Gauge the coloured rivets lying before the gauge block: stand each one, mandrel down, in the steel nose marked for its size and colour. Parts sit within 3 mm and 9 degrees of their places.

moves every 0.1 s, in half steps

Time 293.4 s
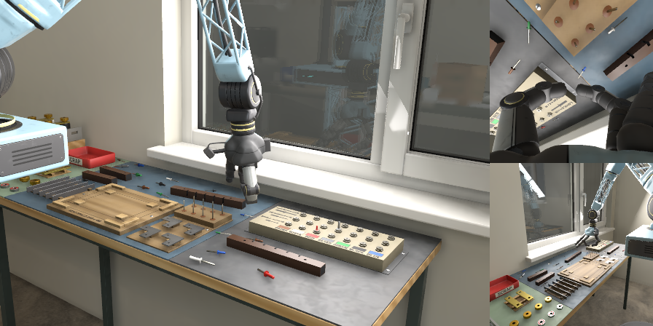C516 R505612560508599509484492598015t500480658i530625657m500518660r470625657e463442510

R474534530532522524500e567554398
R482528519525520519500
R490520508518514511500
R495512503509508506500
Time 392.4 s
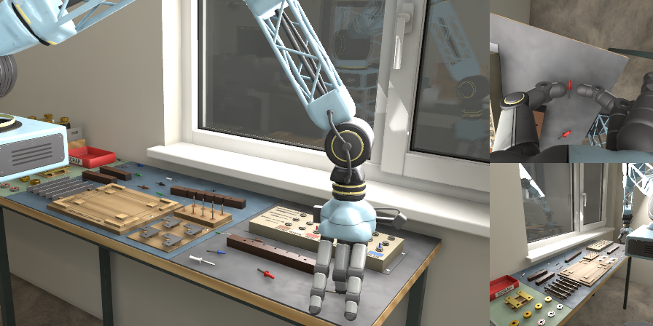C516 R552622467505600494463497407014t500480658i530624657m500518660r470623659e481462493

R498524502
R500514500
R500512500
R500508500
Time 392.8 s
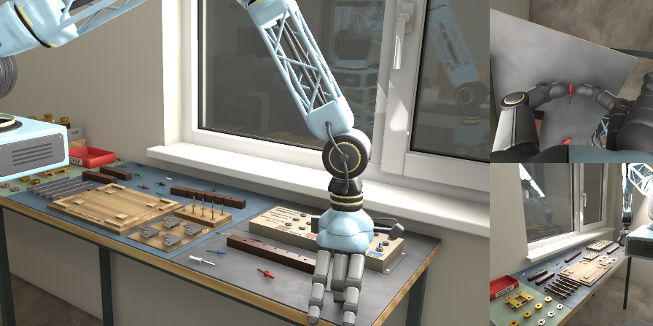C516 R552626467505600494463497407014t500480657i530624657m500517660r470623659e483464493

hold
hold
R500502500t500502501m500497500
Rt500504501m500495500
hold
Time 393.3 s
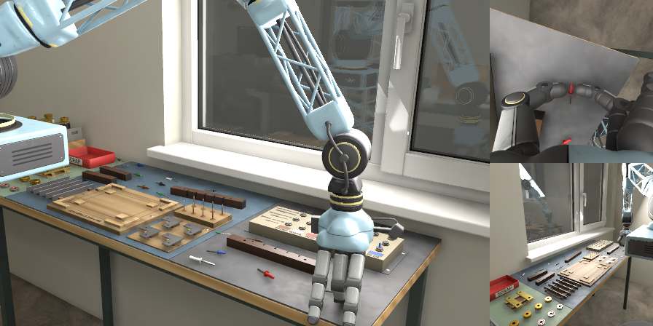C516 R552626467506600495463497407010t500482657i530624657m500515660r470623659e483464493

Rt500504501m500495500
R498502498m500495500
Rt500503500m500495500
Rt500504500m500496500
